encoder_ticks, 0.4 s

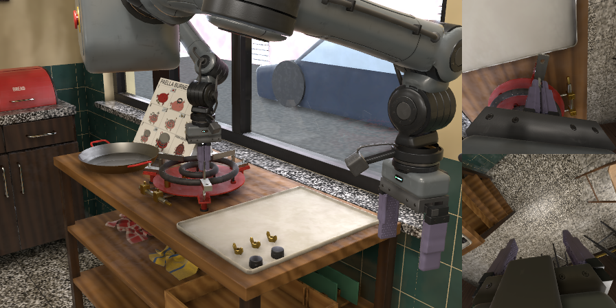R joints -31 90 15 108 -74 -5 108, 336 -519 1117, 0 0 -100, 0 -100 0, 94. L joints 74 65 -124 129 -52 -34 -130, 232 294 994, 0 -1 -100, -100 7 0, 6. Torso joints 647. Base. Camera -124 -1126 1484, 28 91 -30, 95 -30 -1
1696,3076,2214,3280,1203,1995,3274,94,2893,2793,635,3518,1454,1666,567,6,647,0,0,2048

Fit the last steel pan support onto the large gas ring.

1695,3079,2213,3280,1205,1995,3275,94,2911,2875,621,3494,1485,1699,396,0,647,0,0,2048
